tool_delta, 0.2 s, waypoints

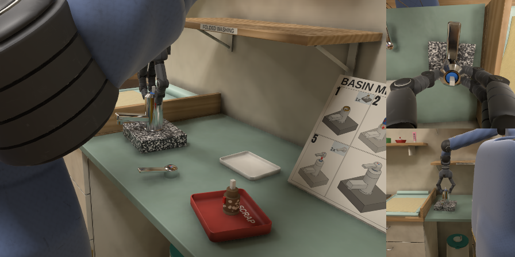R -110 286 1096, -1 100 1, -47 -1 88, 46, tips 0 -34 176, 15 35 178, -15 35 178. Camera 439, 1 34 94, 100 -3 0

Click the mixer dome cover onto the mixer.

R499500500500500500488t500498500i500500500m500500500
